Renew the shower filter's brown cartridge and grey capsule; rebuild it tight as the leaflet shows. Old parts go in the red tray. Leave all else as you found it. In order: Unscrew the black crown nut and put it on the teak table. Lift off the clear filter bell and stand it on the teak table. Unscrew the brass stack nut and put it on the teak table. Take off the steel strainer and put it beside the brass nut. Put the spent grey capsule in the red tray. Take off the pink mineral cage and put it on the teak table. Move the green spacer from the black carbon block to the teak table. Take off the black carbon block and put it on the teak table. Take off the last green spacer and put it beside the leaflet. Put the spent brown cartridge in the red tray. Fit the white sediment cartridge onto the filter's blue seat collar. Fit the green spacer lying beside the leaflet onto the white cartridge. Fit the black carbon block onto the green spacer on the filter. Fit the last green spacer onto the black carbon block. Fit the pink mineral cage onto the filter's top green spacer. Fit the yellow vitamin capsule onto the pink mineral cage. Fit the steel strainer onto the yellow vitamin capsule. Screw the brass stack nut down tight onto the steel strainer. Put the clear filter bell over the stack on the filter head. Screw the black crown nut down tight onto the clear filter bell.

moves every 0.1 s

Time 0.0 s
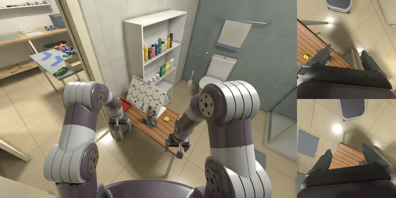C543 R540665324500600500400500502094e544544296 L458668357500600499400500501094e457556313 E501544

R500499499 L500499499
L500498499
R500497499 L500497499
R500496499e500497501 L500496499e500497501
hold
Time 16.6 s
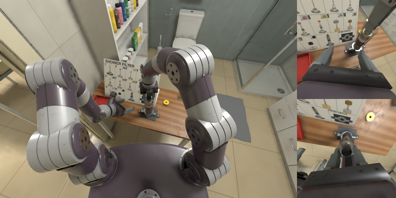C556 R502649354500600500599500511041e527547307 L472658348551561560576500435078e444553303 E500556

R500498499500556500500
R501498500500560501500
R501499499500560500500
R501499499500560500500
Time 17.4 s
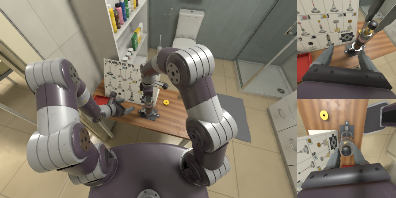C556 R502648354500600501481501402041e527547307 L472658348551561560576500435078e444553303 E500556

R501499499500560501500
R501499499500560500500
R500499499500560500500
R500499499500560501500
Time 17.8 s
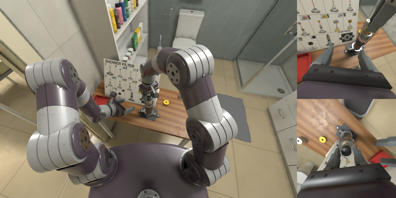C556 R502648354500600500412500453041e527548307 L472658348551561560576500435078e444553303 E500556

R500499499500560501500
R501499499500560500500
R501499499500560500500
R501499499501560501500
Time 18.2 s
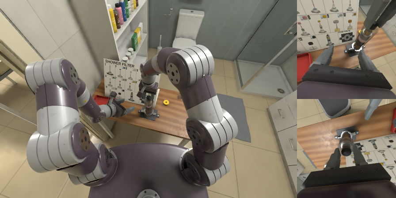C556 R502648354500600500409500540041e527548307 L472658348551561560576500435078e444553303 E500556

R501499499501559501500
R500499498500559500500
R500499499500560500500
R501500499500560500460
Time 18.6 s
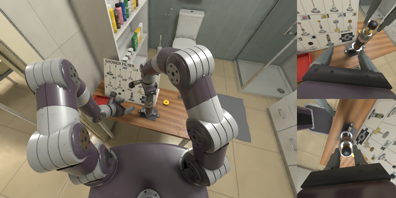C556 R502648354500600500474500597041e527548307 L472658348551561560576500435078e444553303 E500556

R501500499501544501500
R501499499501520500500
R500499499500505500500
hold
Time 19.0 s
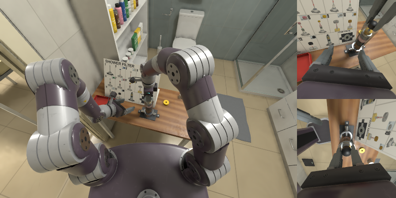C556 R502648354500600500503500600029e527548307 L472658348551561560576500435078e444553303 E500556

R500499499500484500500
R500499499500460500500
R500499499500445500500
R501499499500441500500
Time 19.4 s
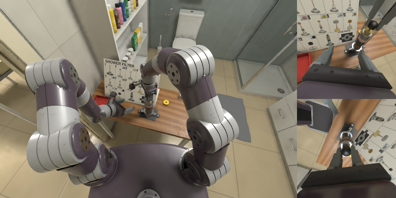C556 R502648354500600500455499589029e527548307 L472658348551561560576500435078e444553303 E500556

R500499499500440499500
R500499499500440499500
R500499499499440499500
R500499499499440499500
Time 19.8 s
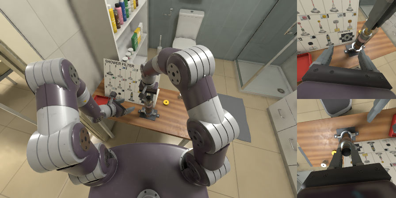C556 R502648354499600500400499510029e527548307 L472658348551561560576500435078e444553303 E500556

R500499499500440499500
R500499499500440499500
R500499499500440499500
R500499499500440499500
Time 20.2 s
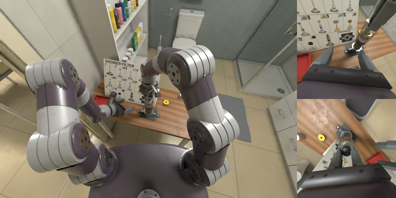C556 R502648354499600500430499428029e527548307 L472658348551561560576500435078e444553303 E500556

R500499499501440499500
R500499499501440499500
R500499499501440499500
R500499499501440500500
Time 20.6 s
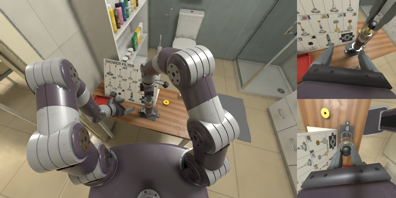C556 R502648354500600500501500400029e527548307 L472658348551561560576500435078e444553303 E500556

R499499499501440500500
R499499499500440500500
R500498499500440500500
R500498499500440500500
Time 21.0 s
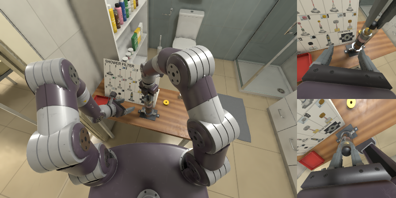C556 R502648354500600500585500448029e527548307 L472658348551561560576500435078e444553303 E500556

R500498498500440500500
R500498498500440500500
R500498498500456500500
R500498498500480500500
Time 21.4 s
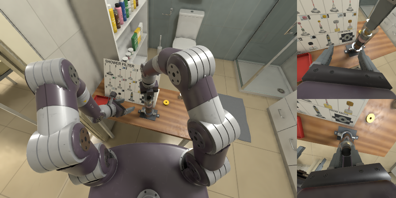C556 R502648354500600500598500518029e527548306 L472658347551561560576500435078e444553303 E500556

hold
hold
R500499498500500500512
hold
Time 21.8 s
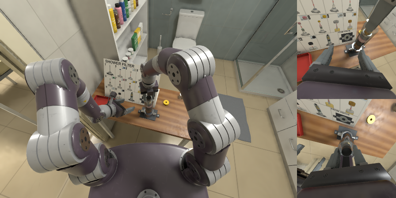C556 R502648354500600500598500519041e527548306 L472658347551561560576500435078e444553303 E500556

hold
R501499500
R501499500500506500500
R501499499500528500500
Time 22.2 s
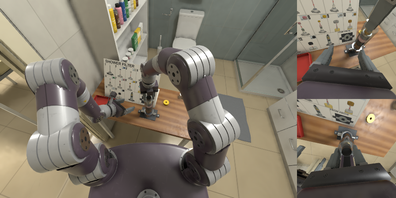C556 R502648354500600500599500511041e527548307 L472658348551561560576500435078e444553303 E500556

R501499499500549500500
R500499499501558500500
R500499499501560500500
R501499499500560500500
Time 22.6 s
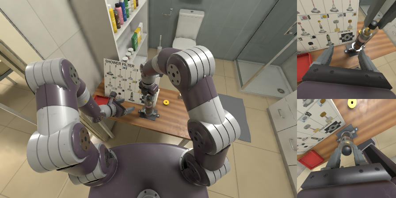C556 R502648354500600501580500441041e527548306 L472658348551561560576500435078e444553303 E500556

R501499499500560500500
R501500499500560501500
R501500499500560501500
R501499499500560500500
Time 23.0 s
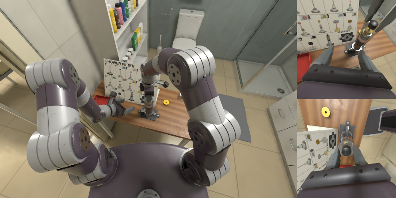C556 R502648354500600500493500400041e527548306 L472658348551561560576500435078e444553303 E500556

R500499499500560500500e498497502 Le500500499
R500499499500560500500
R501499499500560500500
R501500499500560501500
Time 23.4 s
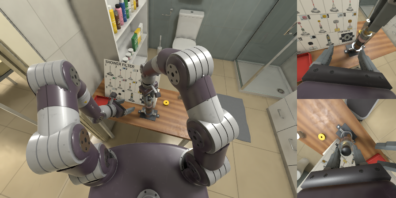C556 R502649354500600500424500435041e527548307 L472659348551561560576500435078e444554303 E500556

R501499499501560501500
R501499499500560500500
R500499499500560500500
R500499499500560500500
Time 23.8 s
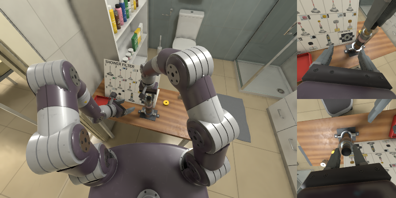C556 R502649354500600500404500530041e527548307 L472659348551561560576500435078e444554303 E500556

R500499499501559501500
R501499499501560501500
R501499499500560500500
R501499499500560500500
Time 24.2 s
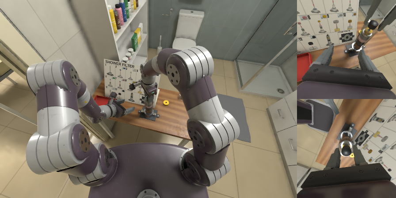C556 R502649354500600500463500593041e527548307 L472659348551561560576500435078e444554303 E500556

R500499499501554500460
R500499499501532501500
R500499499500511501500
hold
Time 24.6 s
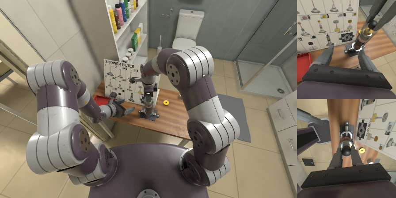C556 R502649354500600500503500600029e527548307 L472659348551561560576500435078e444554303 E500556

R501499499501494500500
R501499499500473500500
R501499499500451500500
R500499499500441500500
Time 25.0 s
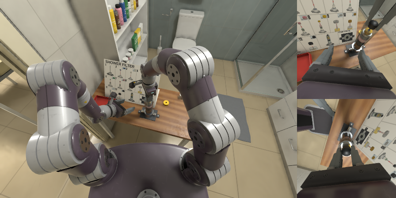C556 R502649354500600500455500589029e527548307 L472659348551561560576500435078e445554303 E500556

R500499499500440500500
R500499499500440500500
R500499499500440500500
R500499499500440499500
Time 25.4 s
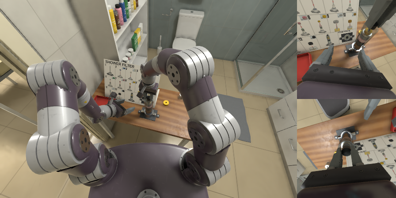C556 R502649354500600500405500531029e527548307 L472659348551561560576500435078e444554303 E500556

R500499499500440499500
R500499499500440499500
R500499499500440499500
R500499499500441499500
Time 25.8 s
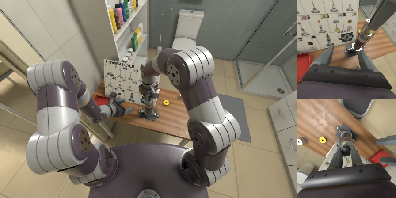C556 R502649354500600500423500436029e527548307 L472659348551561560576500435078e444554303 E500556

R500499499500440499500
R500499499500440500500
R500499499500440500500
R500499499500440500500
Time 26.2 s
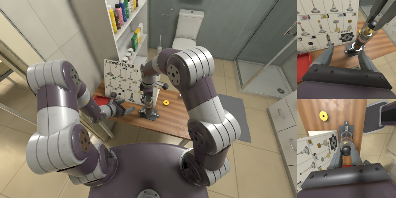C556 R502649354500600500501500400029e527548307 L472659348551561560576500435078e444554303 E500556

R499499499500440500500
R499499499500440500500
R500499499500440500500
R500499499500440500500
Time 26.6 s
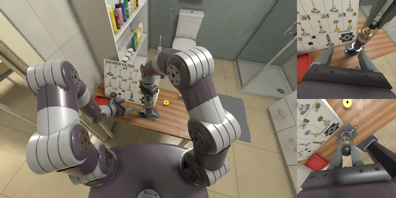C556 R502649354500600500579500439029e527548307 L472659348551561560576500435078e444554303 E500556

R500499498500440500500
R500499498500440500500
R500499498500446499500
R500499498500468499500
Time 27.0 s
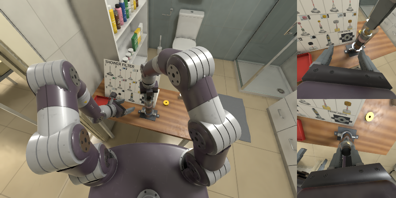C556 R502649354500600500599500515029e527548306 L472659347551561560576500435078e444554303 E500556

R500499498500489500500
hold
hold
R500499499500500500500
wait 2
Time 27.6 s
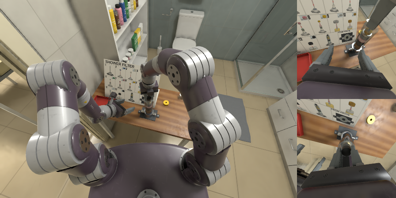C556 R502649354499600500598501520029e527548307 L472659348551561560576500435078e444554303 E500556

hold
R500499499500500500512
hold
hold
hold
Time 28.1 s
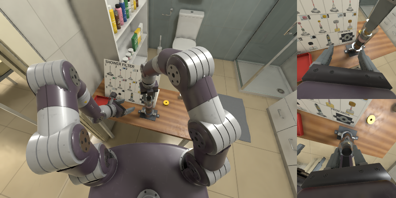C556 R502649354500600500598500520041e527549307 L472659348551561560576500435078e445554303 E500556

R501499499500504500500
R501499499500523500500
R501499499501546500500
R501500498501557500500
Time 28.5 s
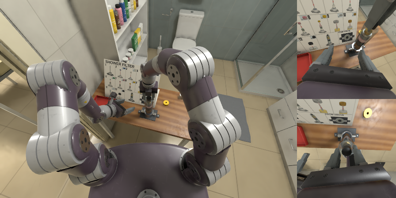C556 R502648354500600500600500496041e527548307 L472659348551561560576500435078e444554303 E500556

R500500498500560500500
R500499499500560500500
R501499499500560500500
R501499499500560501500
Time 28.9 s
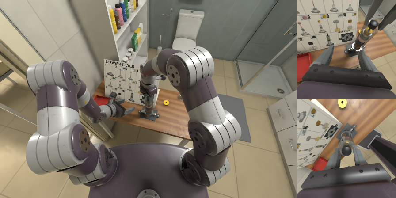C556 R502649354500600500551500414041e527549307 L472659348551561560576500435078e444554303 E500556

R501499499500560501500
R501500499500560500500
R501500499500560500500
R500499499500560500500
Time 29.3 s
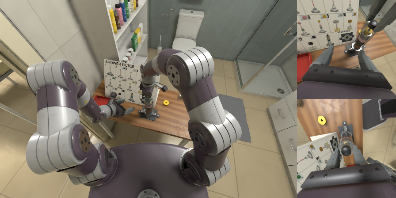C556 R502649354500600500464500407041e527549307 L472659348551561560576500435078e444554303 E500556

R500499499500560500500
R501500499500560500500
R501500499501560501500
R501499499501560501500
